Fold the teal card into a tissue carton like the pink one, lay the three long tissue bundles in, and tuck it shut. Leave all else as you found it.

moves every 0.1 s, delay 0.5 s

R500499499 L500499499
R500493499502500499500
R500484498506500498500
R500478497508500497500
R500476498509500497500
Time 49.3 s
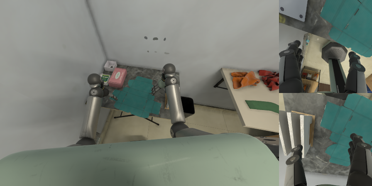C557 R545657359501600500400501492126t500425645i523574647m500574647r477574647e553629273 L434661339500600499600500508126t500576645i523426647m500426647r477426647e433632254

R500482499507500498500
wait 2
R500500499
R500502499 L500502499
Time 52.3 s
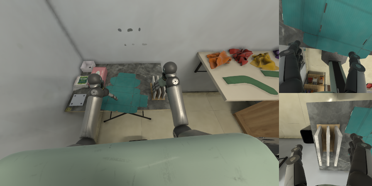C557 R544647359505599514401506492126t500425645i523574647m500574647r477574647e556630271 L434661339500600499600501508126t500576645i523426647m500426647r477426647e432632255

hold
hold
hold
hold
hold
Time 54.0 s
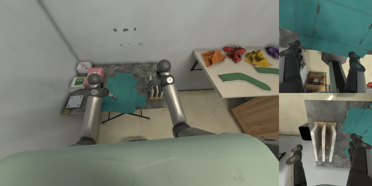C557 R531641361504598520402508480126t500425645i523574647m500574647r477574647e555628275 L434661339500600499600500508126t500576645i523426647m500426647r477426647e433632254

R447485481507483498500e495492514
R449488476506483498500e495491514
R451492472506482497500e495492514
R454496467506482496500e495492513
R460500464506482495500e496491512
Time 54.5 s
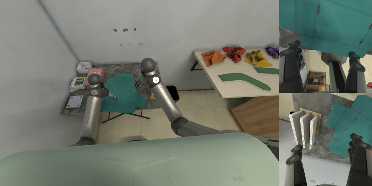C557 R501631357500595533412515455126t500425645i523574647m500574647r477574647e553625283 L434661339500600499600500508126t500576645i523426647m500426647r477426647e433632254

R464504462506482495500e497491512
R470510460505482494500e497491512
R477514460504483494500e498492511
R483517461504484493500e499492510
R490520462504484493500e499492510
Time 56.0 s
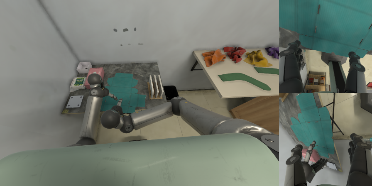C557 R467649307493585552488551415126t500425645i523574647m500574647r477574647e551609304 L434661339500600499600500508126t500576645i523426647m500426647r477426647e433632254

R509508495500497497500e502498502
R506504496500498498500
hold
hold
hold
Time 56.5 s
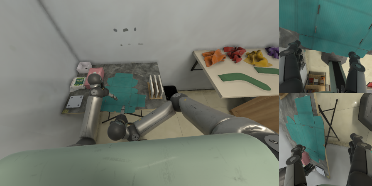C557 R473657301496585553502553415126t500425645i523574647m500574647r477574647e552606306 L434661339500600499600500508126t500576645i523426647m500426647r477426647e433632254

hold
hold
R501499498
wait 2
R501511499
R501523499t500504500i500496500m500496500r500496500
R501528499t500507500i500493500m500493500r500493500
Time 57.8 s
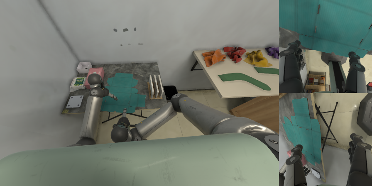C557 R475667300497585553505553415124t500428645i523570647m500570647r477570647e553610303 L434661339500600499600500508126t500576645i523426647m500426647r477426647e433632254

Rt500506499i500489499m500489499r500489499
Rt500507499i500489499m500489499r500489499
Rt500508499i500489500m500489500r500489500
Rt500509499i500489500m500489500r500489500 L501498500501501500500
Rt500510499i500488500m500488500r500488500 L501497503501504501500
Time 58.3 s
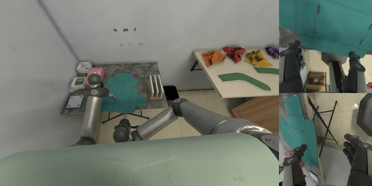C557 R475671300497585553505553415098t500439646i523555647m500555647r477555647e554612301 L434661339500600499600500508126t500576645i523426647m500426647r477426647e433632254

Rt500510500i500488500m500488500r500488500 L500496506502508503500
Rt500510500i500495500m500495500r500495500 L500495510504512504500
Rt500510500i500495500m500495500r500495500 L501493513505515505500
Rt500511500i500496500m500496500r500496500 L502491516506518506500
Rt500512500 L503489520507522507500
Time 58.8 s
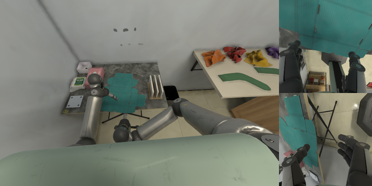C557 R475671300497585553505553415070t500450645i523538646m500538646r477538646e554612301 L434661339499600500600501505126t500576645i523426647m500426647r477426647e433632255

Rt500504500 L505487523508526509500
Rt500500501i500500501m500500501r500500501 L506486525508530511500e489495511
Rt500501500i500499500m500499500r500499500 L508484527508533513500
Rt500502500 L510482529508535515500
Rt500512497i500494498m500494498r500494498 L514480530508538516500
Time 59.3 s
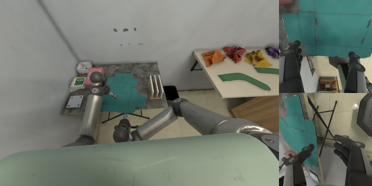C557 R475671300497585553505553415049t500463645i523529646m500529646r477529646e554612301 L434657347492599509597510480126t500576645i523426647m500426647r477426647e431631258

Rt500502500i500500499m500500499r500500499 L518479530508541518500
Rt500502500i500502500m500502500r500502500 L521478529508544521500
Ri500503501m500503501r500503501 L524478528507546524500
L528479526507547526500
L531480523507550530500e481486516
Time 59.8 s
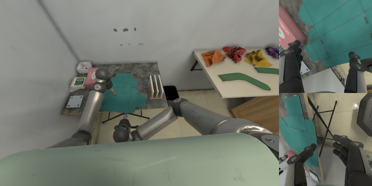C557 R475671300497585553505553415041t500468645i523527646m500527646r477527646e554612301 L439648364481592534557539428126t500576645i523426647m500426647r477426647e425628264

L531482519506552535500e477483516
L527486514505555541500e472477519
L520494508503559548500e464469521
L511506501500559552500e462464521
L509516497497555548500e471466519
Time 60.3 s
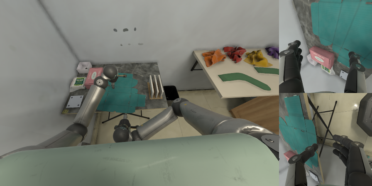C557 R475671300497585553505553415040t500470645i523528647m500528647r477528647e554612301 L450638379482579559473554420126t500576645i523426647m500426647r477426647e417621273

L514521495495551542500e483471518
L521522494495547536500e493476518
L523523493496545531500e498479518
L521523492496545529500e501480518
L516523490496545528500
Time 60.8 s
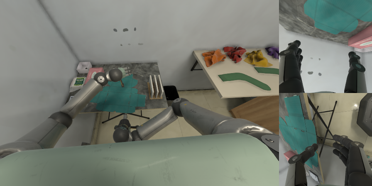C557 R475671300497585553505553415040t500470645i523528647m500528647r477528647e554612301 L462636384495567574400491501126t500576645i523426647m500426647r477426647e399605283

L511522488496544527500
L504522487496542526500
L498521487496541524500e503478515
L493520487496540523500e502477514
L487517487496538521500e502477513
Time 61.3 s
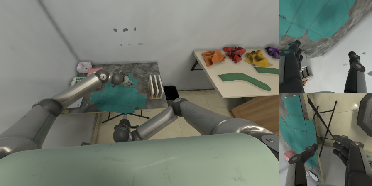C557 R475671300497585553505553415040t500470645i523528647m500528647r477528647e554612301 L472649381513575564459445573126t500576645i523426647m500426647r477426647e397593292

L483515486495537519500e502479511
L479513488494535517500e502480510
L476511488494533516500e503481510
L475507489494530514500e503481509
L473504490494528512500e502482507
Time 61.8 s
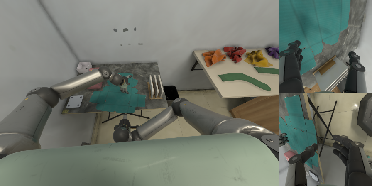C557 R475671300497585553505553415040t500470645i523528647m500528647r477528647e554612301 L472661374519588545546452575126t500576645i523426647m500426647r477426647e398581299

L473502491494525511500e502483506
L473501491494523510500e503485506
L475499492494521508500e503485506
L476497493494519507500e502486504
L477496494495517506500e503487505
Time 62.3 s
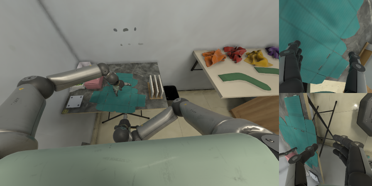C557 R475671300497585553505553415040t500470645i523528647m500528647r477528647e554612301 L459668367513596524592479534126t500576645i523426647m500426647r477426647e398571303

L480496494495514505500
L482495495495512504500
L485495496496510503500
L488496497497508502500
L491497497498506501500
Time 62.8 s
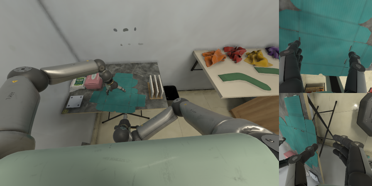C557 R475671300497585553505553415040t500470645i523528647m500528647r477528647e554612301 L443668362504600508600496492126t500576645i523426647m500426647r477426647e398563305

L495497498499504501500
L498497498499502501500
hold
L501499499
hold
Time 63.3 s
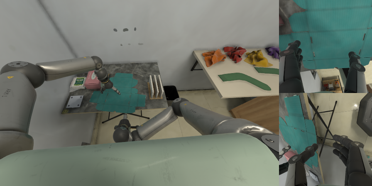C557 R475671300497585553505553415040t500470645i523528647m500528647r477528647e554612301 L435666360501600501597499476126t500576645i523426647m500426647r477426647e397559306

hold
hold
hold
L501498498
L502498498
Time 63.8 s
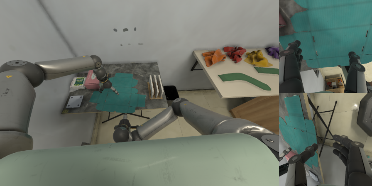C557 R475671300497585553505553415040t500470645i523528647m500528647r477528647e554612301 L434666360500600500596500473126t500576645i523426647m500426647r477426647e398559306

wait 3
L500509502
L500519505
L500526507
L501528509
L501526507
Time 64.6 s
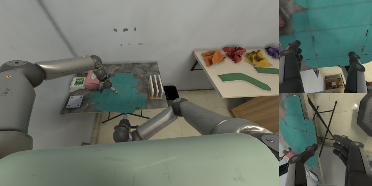C557 R475671300497585553505553415040t500470645i523528647m500528647r477528647e554612301 L434665360500600500596500473126t500576645i523426647m500426647r477426647e397559306

L501522505
L501517502
L501513500
L501507494501499501500
L502507487500498500500
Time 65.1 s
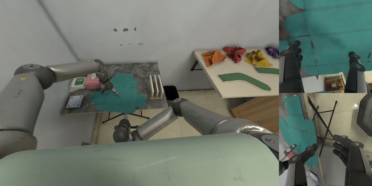C557 R475671300497585553505553415040t500470645i523528647m500528647r477528647e554612301 L434678364500600499596500473126t500576645i523426647m500426647r477426647e405567308

L504507478499496499500
L506507468499495500500r500502501
L507507461499495500500i500502501m500502501
L507507459499494500500m500503501
L507507460499494500500r500504502
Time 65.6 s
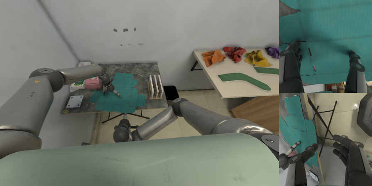C557 R475671300496585553505553415040t500470645i523528647m500528647r477528647e554612302 L434683365499600501597501474126t500576645i523425646m500425646r477425646e406570309

L507507464498495500500t500499501i500503501r500505502
L505507471498497500500m500504502
L503507479499498500500t500498501r500505502
L501508487r500505502
L499509494
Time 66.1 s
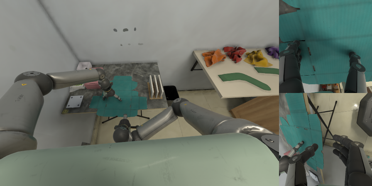C557 R475671300496585553505553415040t500470645i523528647m500528647r477528647e554612301 L438683348500600502599501485126t500577644i523425646m500425646r477424646e396570303

L499509496t500497501r500506502
Li500502501
Lm500504501
Lt500496502
R500501501 Lt500495502r500506503
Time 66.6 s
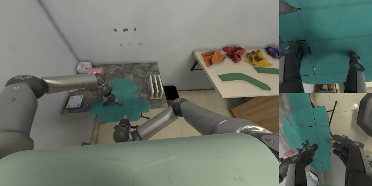C557 R475671300497585553505553415040t500470645i523528647m500528647r477528647e554612301 L439683342499600501599501488126t500577644i523426646m500425646r477425646e393570301

R500510503 Lm500504502
R499520506 Lr500507503
R499527509500501500500 Lt500494503
R499529511 L499509495499499499500
R499521516
R499509520 Lm500505502r500508503
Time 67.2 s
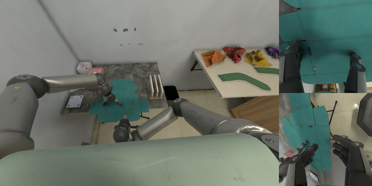C557 R475671301496585553505553415040t500470645i523528647m500528647r477528647e555613300 L439683342499600501599501488126t500577644i523426647m500426646r477425646e393571302

R499498518 Lt500494503
R500490514
R500483508 Lt500493503
R500477507e497491513 Lt500493502r500509503
R499474511e497490513
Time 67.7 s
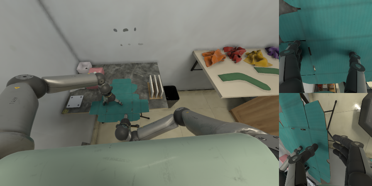C557 R474684307497585553504553415040t500470645i523528647m500528647r477528647e559621290 L439683342499600501599501489126t500577645i523426647m500425646r477425646e393571302

R498472518m500497499r500497499 Lt500493502i500503501
R498475527i500496499r500496499
R498482533m500495499r500495499 Lt500492503
R498492535i500495499m500495499r500494499 Lm500506502r500510503
R498502534i500495499m500494499r500494499
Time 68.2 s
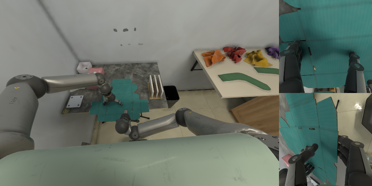C557 R474677313497585553504553415043t500470645i523530647m500530647r477531647e559619293 L439683342499600501599501489126t500577645i523426647m500425647r477425646e393570302

R498509528i500494499r500493499
R499512522m500494499 Lt500491504
R500509513r500494499
Lr500510504
Rm500497500r500495500 Lt500491504
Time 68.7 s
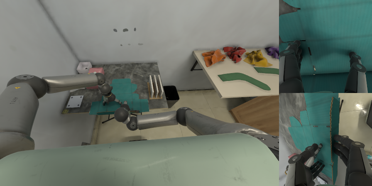C557 R473669330497585552504552415042t500470645i523530647m500530647r477531647e560622289 L439683342499600501599501489126t500577644i523426646m500426646r477425646e393571302

hold
Ri500499500 Lr500511504
Ri500499501m500498501 Lt500491503m500506502
Ri500500501
hold
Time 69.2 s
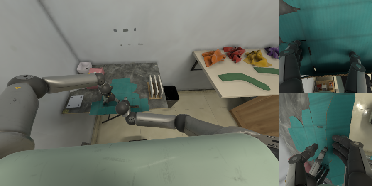C557 R473672335497586552505552415039t500470645i523526646m500527646r477528646e558625285 L439683343499600501600501490126t500576645i523426646m500426646r477425646e393571302

Rm500499501
Ri500501501
Rr500495501 Li500503502r500512504
Lt500490504
Ri500501500r500495500
R501503504i500502500m500499500
R502498499 Lm500507503
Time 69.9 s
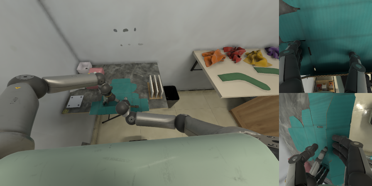C557 R473672335497586551505552414039t500470645i523526646m500527646r477528646e558625285 L439683343499600501600501490126t500576645i523426646m500426646r477425646e393571302

R505491492i500501500
R511482483 Li500504501r500513504
R516477477m500501500
R521481476r500498500e518478528
R525488478r500499500e519481522
R531497480500501499500r500501500e526485513
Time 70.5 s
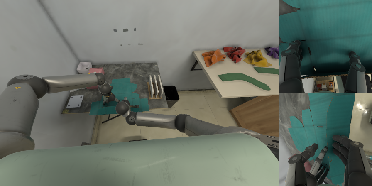C557 R474670334497585552505552415039t500470645i523528647m500527647r477527647e560623287 L439683343499600501600501490126t500576645i523426647m500426646r477425646e393571302

R535504482r500503500e530488506 Lt500489504
R531505486r500504500e527490503
R522504490e519493501
R511502494 Lm500507502
Li500503501r500513505
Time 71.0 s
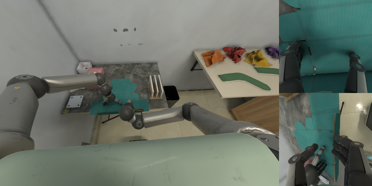C557 R486662322497585553504553415040t500470645i523528647m500528647r477524647e572613299 L439683342499600501600501490126t500576645i523426647m500426647r477426646e393570301

hold
hold
Lt500489504
Lm500506502
R499500500
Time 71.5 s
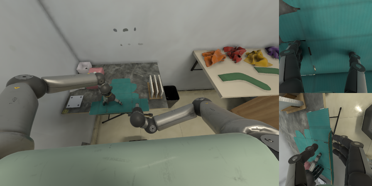C557 R496663317497585553504553415040t500470645i523528647m500528647r477528647e580609301 L439683342499600501600501490126t500576645i523426647m500426647r477426646e393571301

hold
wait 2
R507509503500496500500 Lr500514504
R514518507500492500500
R517519509500491500500
R514515512500491501500
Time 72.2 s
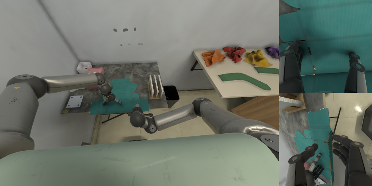C557 R496664318498585553504553415040t500470645i523528647m500528647r477528647e580609301 L439683342499600501600501490126t500576645i523426647m500426647r477426647e393570301

R509510516501490500500
R504505518501489500500e503526433 Lt500488505m500505503r500514504
R498500519501487500500e491522437
R497499518501485500500e479520441 Li500504501
R496498518501483500500e469517450
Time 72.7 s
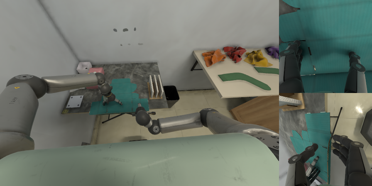C557 R501671323490585551516552416040t500470645i523528647m500528647r477528647e590619281 L439683342499600501599501490126t500576645i523426647m500426646r477426646e393570301

R496498517501484500500e466513465 Lt500489504m500506502
R496499515500485501500e466509481
R494500513500484501500e468507495 Li500502501m500506501
R491501513501482500500e471505508
R487502513501479500500r500498500e474503522 Lt500489503
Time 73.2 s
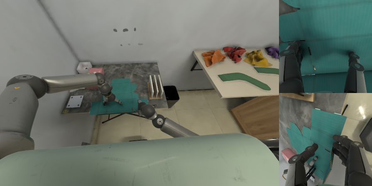C557 R500672333477585547539553424040t500470645i523528647m500528647r477529647e583631248 L439683342499600501599501490126t500575646i523427647m500426647r477426647e393571302

R484502514500476500500r500498499e481499538 Li500502501r500513504
R485502511500478500500r500498499e488497539 Lt500490503m500505502
R489502508500484500500 Li500502501
R488502505500484500500r500498500
R484501504500480500500 Lm500505502
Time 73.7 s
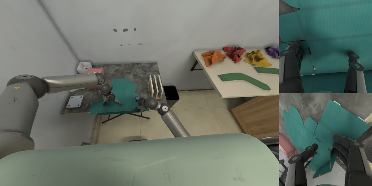C557 R496672339463585539559553439040t500470645i523528647m500528647r477529647e567635247 L439683342500600501600501490126t500575645i523427647m500426646r477426646e393571302

R482502504500478500500e502487543 Li500501501r500513505
R481503504500478500500e509482548
R483503502500480500500r500500501e508482543
R484502499500482500500e503483535
R482502496500482500500e500483533 Lt500491504
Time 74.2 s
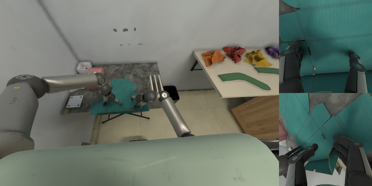C557 R487673343451585521578553468040t500470645i523528647m500528647r477527646e562632265 L439683342499600501599501490126t500575645i523427647m500426647r477426646e393571302

R479503495500481500500e497480535 Li500501500r500513504
R478504491500483503500r500501500e498483528
R478503486499487506500e501488517 Lm500504502
R482503483499492506500e504493508
R487502483e505497503 Lt500491503
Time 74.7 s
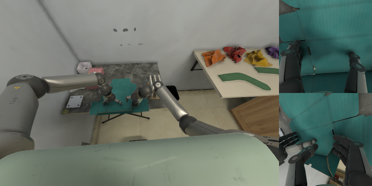C557 R477675342447585502585553498040t500470645i523528647m500528647r477527647e565623285 L439683342499600501599501490126t500575645i523426647m500426647r477426647e393570301

R493502487500499501500r500500499e504499500
R497500494e502500500 Lr500512504
R499500498
hold
Lm500504501
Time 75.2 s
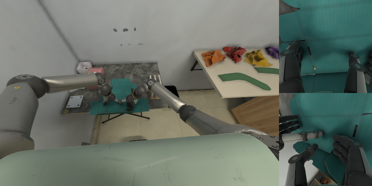C557 R468677334442581492580558512040t500470645i523528647m500528647r477528647e566618294 L439683342499600501599501490126t500575645i523426647m500426647r477426647e393570301

hold
R503500506500502500500 Lt500492503r500512503
R507499514500504500500r500499501
R514499518500505500500 Li500500499
R522500519500504498500
R529500518501502496500 Lr500512504
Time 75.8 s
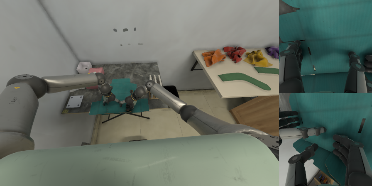C557 R468677333442581491580559512040t500470645i523528647m500528647r477528646e567618294 L439683342499600501599501490126t500575645i523426647m500426647r477426647e393570301

R534498516501501495500e519486511
R533496520500501495500e519478519
R527493528500500496500r500501500e511473525 Li500500501
R523491535500500497500e504470528
R521490538500500497500e498470527 Lr500512505
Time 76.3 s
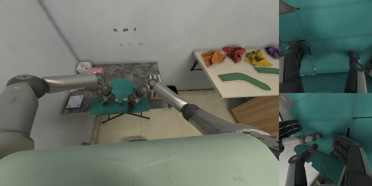C557 R475677341443582495582557507040t500470645i523528647m500528647r477528647e571615296 L439683342499600501599501490126t500575645i523426646m500426646r477426646e393570301

R518490534500500497500e495474523
R513493524e495479518
R508496514501500498500e497486511
R503498505501500499500 Lt500493503
Li500501501r500512504
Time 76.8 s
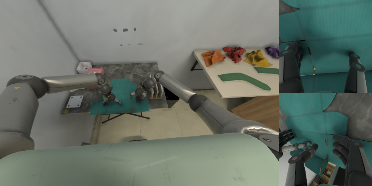C557 R492673359450586496586551506040t500470645i523528647m500528647r477528647e577602308 L439683342499600501599501490126t500575645i523426646m500426646r477426646e393571301

Lm500503502
hold
R499506500
R499514500 Li500501500
R499519500 Lr500512503
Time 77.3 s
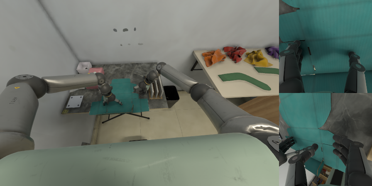C557 R496671366451587497587549507040t500470645i523528647m500528647r477528647e576596313 L439683342499600501599501490126t500575645i523426647m500426647r477426647e393570301

R498519500500500499500
R494513499
R490505498
R491499498500500501500 Lr500511504
R493495498m500501500 Lm500503501
R494491498500500503500 Lt500493502
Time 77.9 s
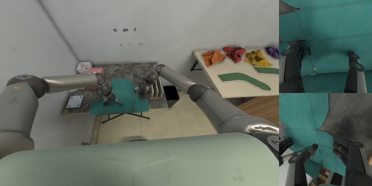C557 R495677366452587496587549507040t500470645i523528647m500528647r477528647e573597312 L439683342499600501599501490126t500575645i523426647m500426647r477426647e393570301

R496487499500500505500
R495484499499500506500m500496499r500496499 Lt500494502i500501500m500504500
R493482499499500507500m500495499r500495499
R487480498500500506500m500494499r500494499
R480478498m500493499r500493499
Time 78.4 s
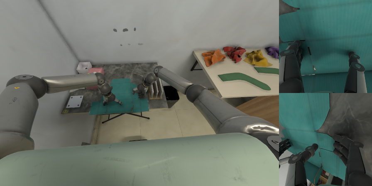C557 R492678366452587496587549507043t500470645i523528647m500531647r477531647e572597312 L439683342499600501600501490126t500575645i523426647m500426647r477426647e392570301

R471480497m500492499r500492499
R465487497500500502500r500492499 Lt500494503m500502502
R464497497m500496500
R467506497m500500501
R471513497m500503501r500503501
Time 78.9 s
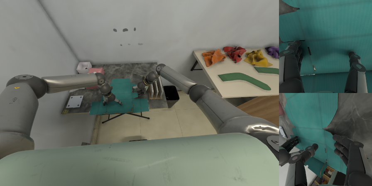C557 R490669366444583496583556506044t500470645i523528647m500532647r477532647e574596313 L439683342499600501599501490126t500575645i523426646m500427646r477426647e392571301

R476519498m500505502r500505502 Li500501501
R483522498m500507502r500506502
R488519498m500506501r500504501 Lm500501501
R494513499m500503500r500503500
Lm500501500
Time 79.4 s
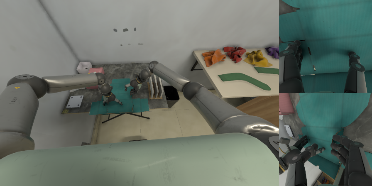C557 R474666364443582495582557506033t500470645i523528647m500521645r477521645e563595315 L439683342499600501599501490126t500576645i523426646m500427647r477426647e393571301

Lt500494502
R500499499 Lr500510504
R503492499
R507481500 Lm500501500
R514469501e518496502
